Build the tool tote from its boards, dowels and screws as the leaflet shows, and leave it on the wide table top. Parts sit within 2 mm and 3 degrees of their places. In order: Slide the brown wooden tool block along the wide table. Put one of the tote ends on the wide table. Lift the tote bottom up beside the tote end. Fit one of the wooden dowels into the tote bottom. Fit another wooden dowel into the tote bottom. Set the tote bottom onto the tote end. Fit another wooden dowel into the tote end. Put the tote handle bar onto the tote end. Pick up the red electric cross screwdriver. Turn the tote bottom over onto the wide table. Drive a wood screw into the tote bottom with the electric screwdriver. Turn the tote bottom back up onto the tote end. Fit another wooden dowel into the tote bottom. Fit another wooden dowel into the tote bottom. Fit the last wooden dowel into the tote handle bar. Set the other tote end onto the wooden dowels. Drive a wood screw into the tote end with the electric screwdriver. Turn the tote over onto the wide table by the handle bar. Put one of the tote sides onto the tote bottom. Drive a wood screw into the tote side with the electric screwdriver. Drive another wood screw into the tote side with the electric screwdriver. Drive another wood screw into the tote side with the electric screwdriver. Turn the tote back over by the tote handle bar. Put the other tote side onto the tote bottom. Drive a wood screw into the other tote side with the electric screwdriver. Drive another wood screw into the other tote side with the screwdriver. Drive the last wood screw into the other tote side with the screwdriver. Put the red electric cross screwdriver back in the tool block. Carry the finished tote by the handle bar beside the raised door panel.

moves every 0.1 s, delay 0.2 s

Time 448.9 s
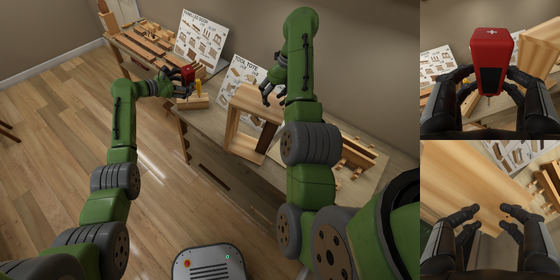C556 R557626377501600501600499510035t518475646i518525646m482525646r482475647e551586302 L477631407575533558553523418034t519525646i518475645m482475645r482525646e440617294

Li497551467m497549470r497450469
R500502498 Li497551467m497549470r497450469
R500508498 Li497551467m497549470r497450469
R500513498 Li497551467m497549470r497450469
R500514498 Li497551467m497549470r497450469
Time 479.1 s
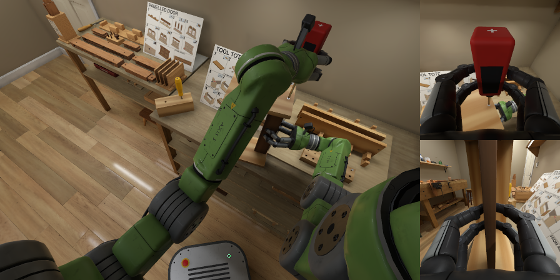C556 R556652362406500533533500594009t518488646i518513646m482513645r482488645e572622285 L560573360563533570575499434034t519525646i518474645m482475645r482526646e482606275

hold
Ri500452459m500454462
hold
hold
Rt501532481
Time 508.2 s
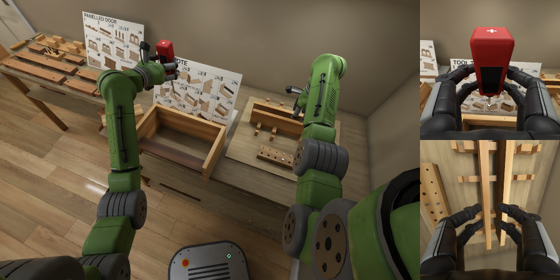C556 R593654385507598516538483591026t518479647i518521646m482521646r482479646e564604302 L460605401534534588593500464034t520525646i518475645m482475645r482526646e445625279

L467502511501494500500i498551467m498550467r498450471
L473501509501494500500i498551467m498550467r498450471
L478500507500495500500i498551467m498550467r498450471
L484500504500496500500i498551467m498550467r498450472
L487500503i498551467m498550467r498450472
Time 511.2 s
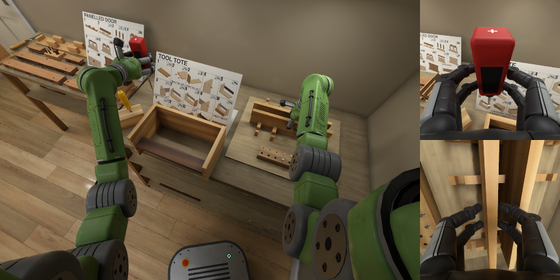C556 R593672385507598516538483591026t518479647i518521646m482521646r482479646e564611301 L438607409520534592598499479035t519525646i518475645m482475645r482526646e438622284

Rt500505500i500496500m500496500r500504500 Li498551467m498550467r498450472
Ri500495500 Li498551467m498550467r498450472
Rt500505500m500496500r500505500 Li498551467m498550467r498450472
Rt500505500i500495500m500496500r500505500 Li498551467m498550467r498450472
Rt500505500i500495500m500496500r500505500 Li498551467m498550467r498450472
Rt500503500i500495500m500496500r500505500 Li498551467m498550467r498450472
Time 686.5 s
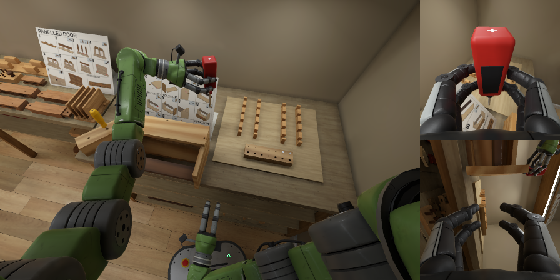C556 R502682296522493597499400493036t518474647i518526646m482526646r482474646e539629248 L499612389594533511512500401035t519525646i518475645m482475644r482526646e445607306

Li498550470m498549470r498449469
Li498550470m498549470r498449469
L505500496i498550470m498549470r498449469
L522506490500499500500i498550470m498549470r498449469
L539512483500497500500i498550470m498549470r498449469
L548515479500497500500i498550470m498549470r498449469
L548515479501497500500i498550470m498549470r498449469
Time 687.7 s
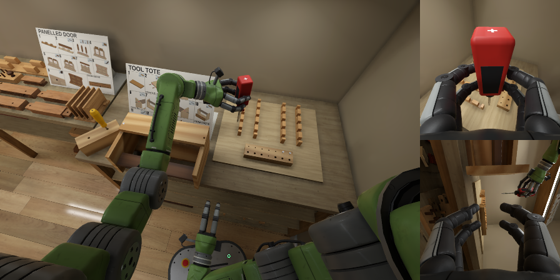C556 R502682296522493597499400493036t518474647i518526646m482526646r482474646e538629248 L531623376593533518519500402035t519525646i518475645m482475644r482526646e457620293

L547516479501496500500i498550470m498549469r498449469
L547516480500496500500i498550470m498549469r498449469
L546515480500497500500i498550470m498549469r498449469
L542514481500497500500i498550470m498549469r498449469
L538512483500497500500i498550470m498549469r498449469
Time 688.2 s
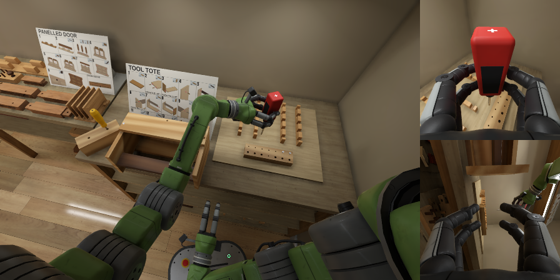C556 R502682296522493597499400493036t518474647i518526646m482526646r482474646e538630249 L556632366591533523525500403035t519525646i518475645m482475644r482526646e467626283

L532511485i498550470m498549469r498449469
L528508487500498499500i498550470m498549469r498449469
L523507490i498550470m498549469r498449469
L518505492501498500500i498550470m498549469r498449469
L513504493i498550470m498549469r498449469
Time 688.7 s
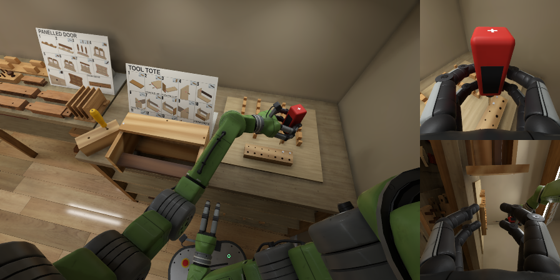C556 R501682296522493597499400493036t518474647i518526646m482526646r482474646e538630249 L574638359591533527529499404035t519525646i518475645m482475644r482526646e474628278

L509501494i498550470m498549469r498449469
L504500497i498550470m498549469r498449469
Li498550470m498549469r498449469
Li498550470m498549469r498449469
Li498550470m498549469r498449469
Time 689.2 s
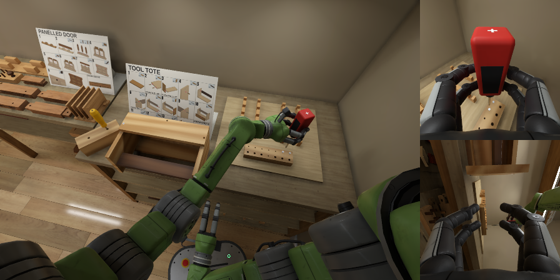C556 R501682296522493597499400493036t518474647i518526646m482526646r482474646e538630249 L580641357590533528530500405035t519525646i518475645m482475644r482526646e477628277

Li498550470m498549469r498449469
Li498550470m498549469r498449469
Li498550470m498549469r498449469
Li498550470m498549469r498449469
L498498499i498550470m498549469r498449469
Li498550470m498549469r498449469
Li498550470m498549469r498449469
Li498550470m498549469r498449469
Li498550470m498549469r498449469
Li498550470m498549469r498449469
L499503499i498550470m498549469r498449469
L499511499499500500500i498550470m498549469r498449469
L499515499i498550470m498549469r498449469
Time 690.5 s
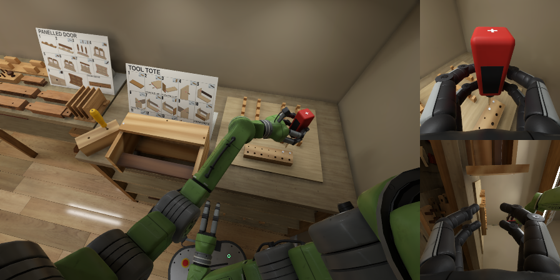C556 R501682296522493597499400493036t518474647i518526646m482526646r482474646e538630249 L580641357590533528530500405035t519525646i518475645m482475644r482526646e477628277

L499513499500499500500i498550470m498549469r498449469
L499509498i498550470m498549469r498449469
L499507498i498550470m498549469r498449469
L499505498i498550470m498549469r498449469
L499504499i498550469m498549468r498449469
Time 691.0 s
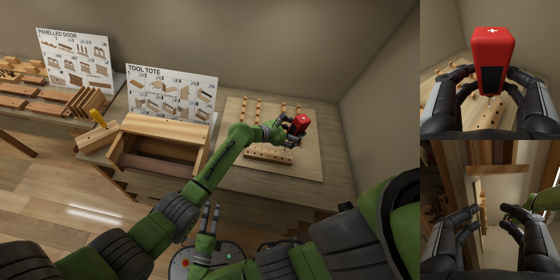C556 R501682296522493597499400493036t518474647i518526646m482526646r482474646e538630248 L580648357590533529531499405035t519525646i518475645m482475644r482526646e477629277

Li498550469m498549468r498449469
L498503498i498550470m498549469r498449469
Li498550470m498549469r498449469
Li498550469m498549468r498449469
Li498550469m498549468r498449469
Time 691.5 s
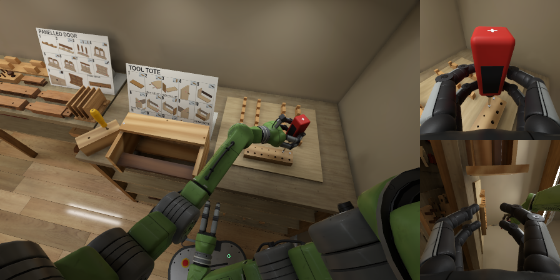C556 R502682297522493597499400493036t518474647i518526646m482526646r482474646e538630249 L580648357590532529531500405035t520525646i518475645m482475644r482526646e477629277

Li498550469m498549468r498449469
Li498550469m498549468r498449469
Li498550469m498549468r498449469
Li498550469m498549468r498449469
Li498550469m498549468r498449469
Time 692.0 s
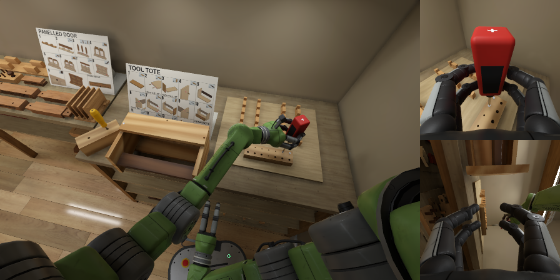C556 R502682297522493597499400493036t518474647i518526646m482526646r482474646e538630249 L580649357590533529531499405035t520525646i518475645m482475644r482526646e477629277

Li498550469m498549468r498449469
Li498550469m498549468r498449469
Li498550469m498549468r498449469
Li498550470m498549468r498449469
Li498550470m498549468r498449469
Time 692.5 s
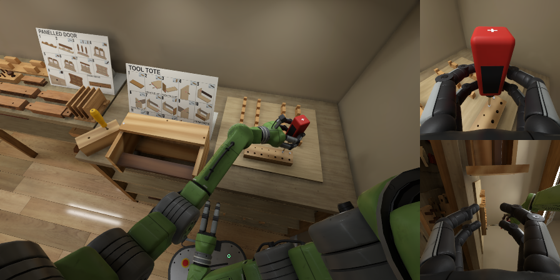C556 R502682297522493597499400493036t518474647i518526646m482526646r482474646e538630249 L580649357590533529531499405035t520525646i518475645m482475644r482526646e477629277

Li498550469m498549468r498449469
Li498550469m498549468r498449469
Li498550469m498549468r498449469
Li498550470m498549468r498449469
L500500499i498550469m498549468r498449469
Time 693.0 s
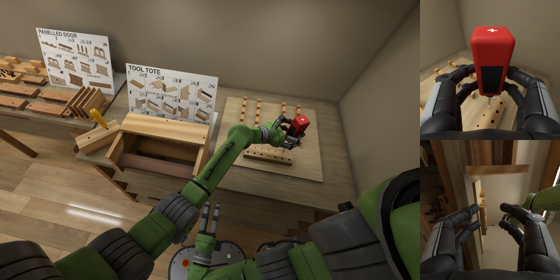C556 R502682297522493597499400493036t518474647i518526646m482526646r482474646e538630249 L580649357590533529531499405035t520525646i518475645m482475644r482526646e477629277

L500494499i498550469m498549468r498449469
L500486499i498550469m498549468r498449469
L500478499i498550470m498549468r498449469
L499476499i498550470m498549468r498449469
L498473498i498550470m498549468r498449469
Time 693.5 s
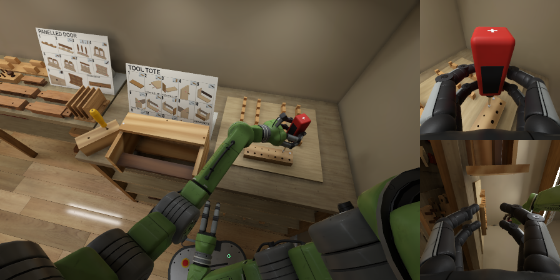C556 R501682296522493597499400493036t518474647i518526646m482526646r482474646e538629248 L580646356590533529531499405035t519525646i518475645m482475644r482526646e477629277

L494469499i498550470m498549468r498449469
L479469499i498550470m498549468r498449469
L463471498i498550470m498549468r498449469
L453475498i498550470m498549468r498449469
L449478498i498550470m498549468r498449469
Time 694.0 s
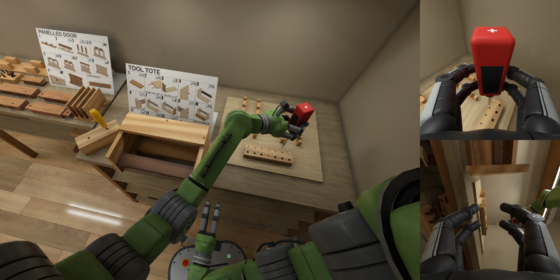C556 R501682296522493597499400493036t518474647i518526646m482526646r482474646e538629248 L574632356590533529531499405035t519525646i518475645m482475644r482526646e475627277

L448479498i498550470m498549468r498449470e478507494
L448479498i498550470m498549468r498449470e480505495
L449480498i498550470m498549468r498449470e481502497
L449480498i498550470m498549468r498449470e481501498
L448480498i498550470m498549468r498449470
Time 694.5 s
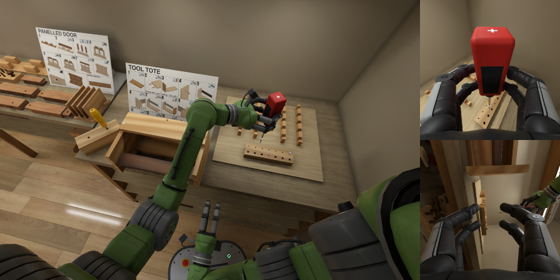C556 R502681296522493597499400493036t518474647i518526646m482526646r482474646e539629249 L548621356590533529531500405035t519525646i518475645m482475644r482526647e464630273

L448480498i498550470m498549468r498449470
L449479498i498550470m498549468r498449470
L450480498i498550470m498549468r498449470
L453481498i498550470m498549468r498449470
L458483498i498550470m498549468r498449470
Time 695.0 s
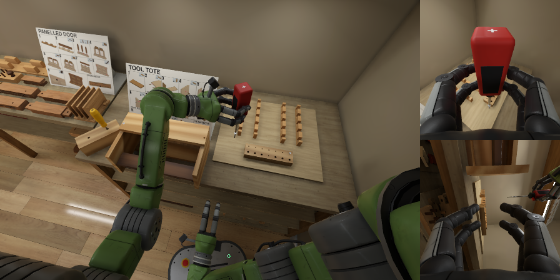C556 R502681296522493597499400493036t518474647i518526646m482526646r482474646e539629249 L520610355590533529531500405035t519525646i518475645m482475644r482526647e455630272

L463485498i498550470m498549468r498449470
L468487498i498550470m498549468r498449470
L474489498i498550470m498549468r498449470
L478491499i498550470m498549468r498449470
L484493499i498550470m498549468r498449470
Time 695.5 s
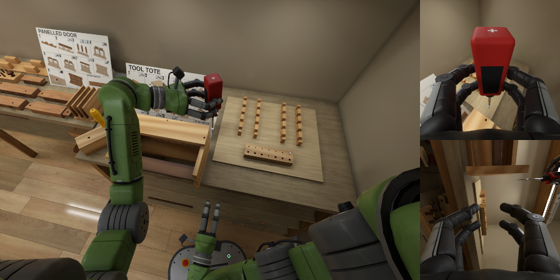C556 R502681296522493597499400493036t518474647i518526646m482526646r482474646e539629249 L500603355590533529531500405035t519525646i518475645m482475644r482526647e447627273

L489494499i498550470m498549468r498449470
L494496499i498550470m498549468r498449470
Li498550470m498549468r498449470
Li498550470m498549468r498449470
Li498550470m498549468r498449470
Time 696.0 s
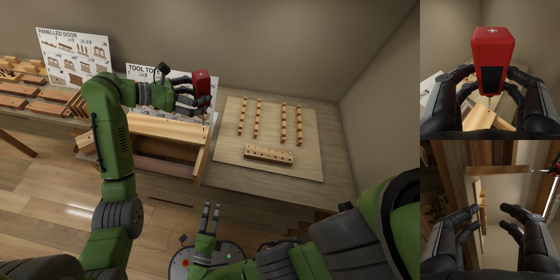C556 R502681296522493597499400493036t518474647i518526646m482526646r482474646e539629249 L494600355590533529531499405035t519525646i518475645m482475644r482526647e444625275

Li498550470m498549468r498449470
Li498550470m498549468r498449470
Li498550470m498549468r498449470
Li498550470m498549468r498449470
L501499498i498550470m498549468r498449470
L502500498i498550470m498549468r498449470
Li498550470m498549468r498449470
Li498550470m498549468r498449470
L500498499i498550470m498549468r498449470
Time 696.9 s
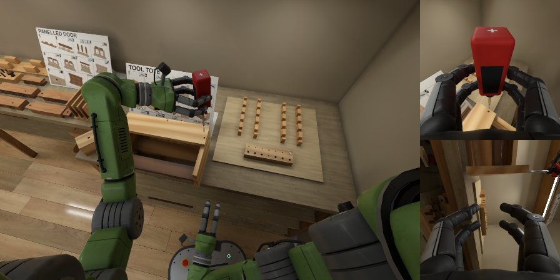C556 R502681296522493597499400493036t518474647i518526646m482526646r482474646e539629249 L494601355590533529531499405035t519525646i518475645m482475644r482526647e444625274

Li498550470m498549468r498449470
L500504499t500462481i498550470m498549468r498449470
L500515499500501500500i498550470m498549468r498449470
L501520499i498550470m498549468r498449470
L501518499i498550469m498549467r498449469
L500513499i498550469m498549467r498449469
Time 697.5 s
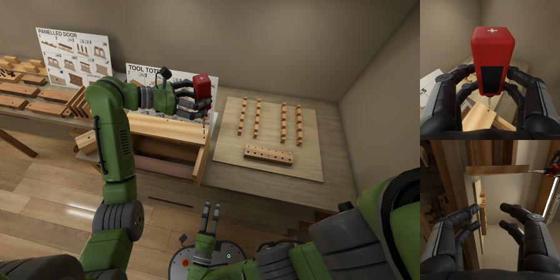C556 R502681296522493597499400493036t518474647i518526646m482526646r482474646e539629249 L494605355590533528530499405035t520525646i518475645m482475644r482526647e444626273

L500511499i498550470m498549468r498449470
L501509500i498550470m498549468r498449470
L501509501i498550470m498549468r498449470
L500507500i498550470m498549468r498449470
L500505499i498550470m498549468r498449470
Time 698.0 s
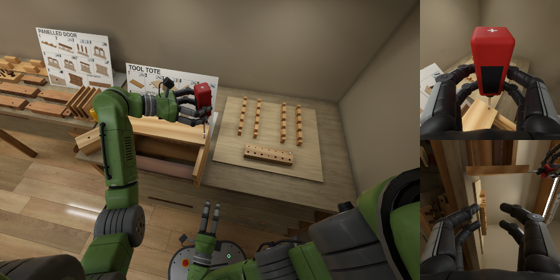C556 R502681296522493597499400493036t518474647i518526646m482526646r482474646e539629249 L494612355590533528530499405035t520525646i518475645m482476644r482526647e445629271

L500503499i498550470m498549468r498449470
Li498550470m498549468r498449470
Li498550470m498549468r498449470
Li498550470m498549468r498449470
Li498550470m498549468r498449470
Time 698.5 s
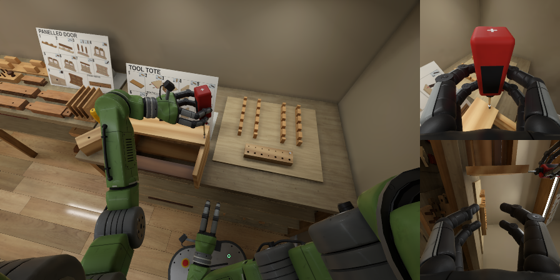C556 R502681297522493597499400493036t518474647i518526646m482526646r482474646e539629249 L494614356590533528530499405035t520525646i518475645m482476644r482526646e445630271

L501501499i498550470m498549468r498449470
Li498550470m498549468r498449470
Li498550470m498549468r498449470
Li498550470m498549468r498449470
Li498550470m498549468r498449470
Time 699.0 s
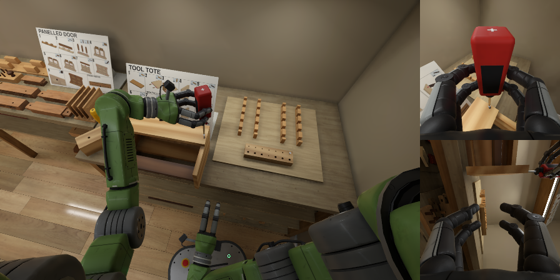C556 R502681297522493597499400493036t518474647i518526646m482526646r482474646e539629249 L494614356590533528530499405035t520525646i518475645m482476644r482526646e445630270

Li498550470m498549468r498449470
Li498550470m498549468r498449470
L501497499i498550470m498549468r498449470
L500495498i498550470m498549468r498449470
L500495497i498550470m498549467r498449470
